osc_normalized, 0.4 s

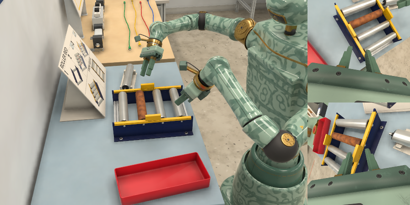R 532 -341 129, 51 55 -66, 33 -84 -44, 34. L 510 -9 199, 31 -53 -79, -83 -56 6, 34. Camera 936 873 879, -28 -77 -58, -94 35 -2

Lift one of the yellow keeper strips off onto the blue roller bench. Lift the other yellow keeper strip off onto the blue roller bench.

[0.052, 0.118, -0.008, -0.303, 0.141, -0.328, 0.38, 0.232, -0.194, -0.160, 0.117, 0.041, 0.433, 0.38]
